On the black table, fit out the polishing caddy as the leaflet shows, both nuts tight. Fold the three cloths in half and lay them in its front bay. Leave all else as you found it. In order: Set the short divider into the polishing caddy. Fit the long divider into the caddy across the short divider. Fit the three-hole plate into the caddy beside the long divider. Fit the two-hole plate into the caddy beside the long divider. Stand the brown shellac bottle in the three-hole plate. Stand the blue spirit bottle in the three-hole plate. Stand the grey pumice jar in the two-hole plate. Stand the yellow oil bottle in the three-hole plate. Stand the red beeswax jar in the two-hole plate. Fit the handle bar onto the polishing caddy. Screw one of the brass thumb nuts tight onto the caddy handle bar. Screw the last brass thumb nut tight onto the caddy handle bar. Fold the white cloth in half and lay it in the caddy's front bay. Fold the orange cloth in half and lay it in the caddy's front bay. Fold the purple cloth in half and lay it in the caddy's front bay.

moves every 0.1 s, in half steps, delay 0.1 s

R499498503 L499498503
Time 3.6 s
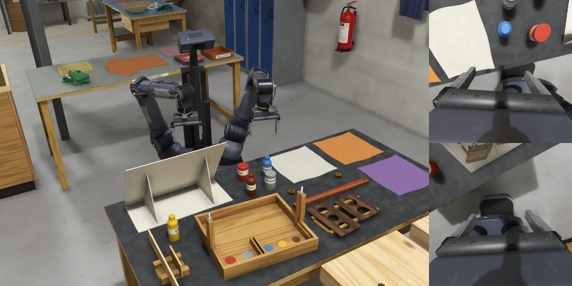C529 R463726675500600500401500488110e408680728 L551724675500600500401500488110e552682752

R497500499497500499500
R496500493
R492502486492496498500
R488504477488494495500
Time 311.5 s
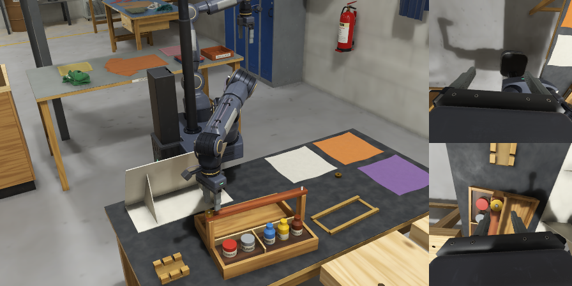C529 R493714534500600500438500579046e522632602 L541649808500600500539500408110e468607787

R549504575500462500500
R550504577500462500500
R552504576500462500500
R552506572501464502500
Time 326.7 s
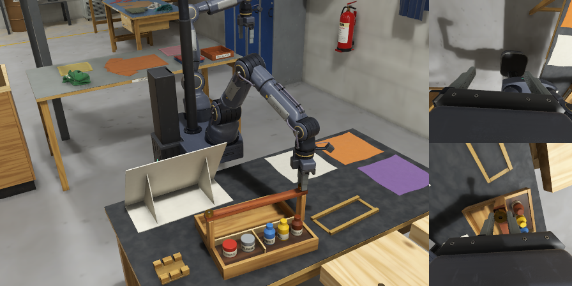C529 R573718559500600500510500401027e530623614 L541649808500600500539500408110e468607787

R498498501500532500500
R498498501500530500500
R498498501500530500500
R498498501499532498500
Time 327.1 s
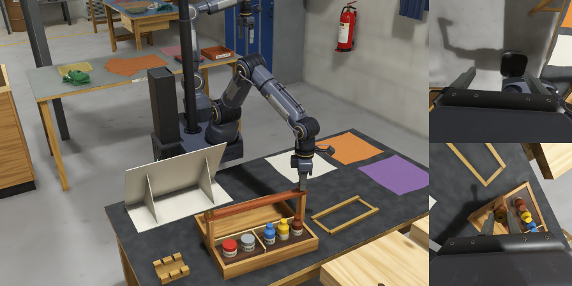C529 R573718559500600500487500401027e531623615 L541649808500600500539500408110e468607787

R498498501499532498500
R498498501500532500500
R498498501500532500500
R498498501500532500500
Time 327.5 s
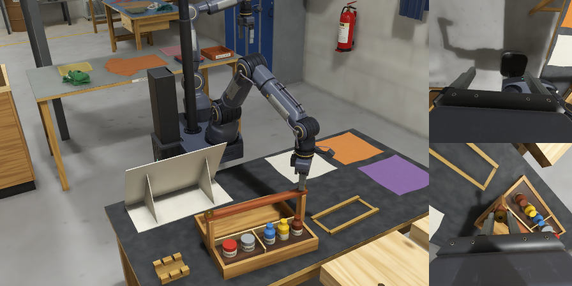C529 R573718559500600500464500407027e532623615 L541649808500600500539500408110e468607787

R498498501500532500500
R498498501500532500500
R498498501500532500500
R498498501502526499500
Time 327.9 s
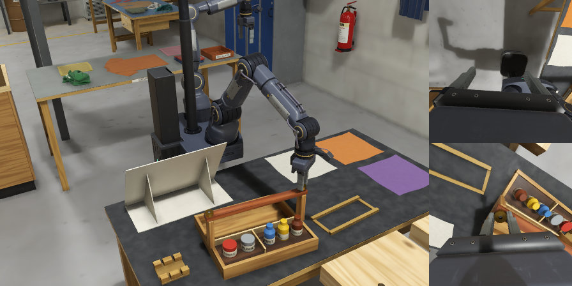C529 R573718559500600500444500417027e533623616 L541649808500600500539500408110e468607787

hold
R498498501499504498500
hold
hold
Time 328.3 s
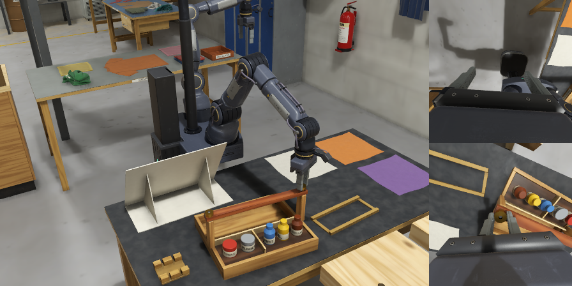C529 R573718559500600500436500423027e533623616 L541649808500600500539500408110e468607787

R498498501500512500500
R498498501500544500500
R498498501500570500500
R498498501500582500500
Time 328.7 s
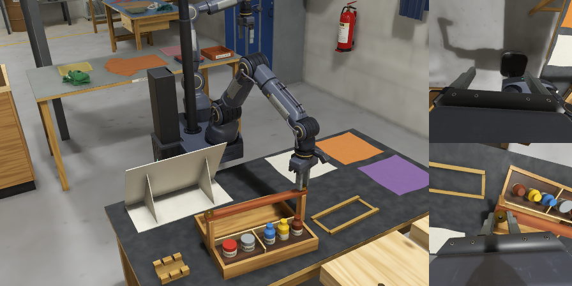C529 R573718559500600500417500444027e534623617 L541649808500600500539500408110e468607787

R498498501502580499500
R498498501502582499500
R498498501500582500500
R498498501500582500500
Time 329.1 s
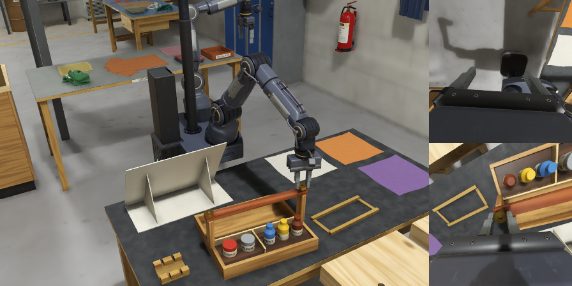C529 R573718559500600500400500492027e536623618 L541649808500600500539500408110e468607787

R497498502499582498500
R497498502499582498500
R497498502502582499500
R498498501502584499500
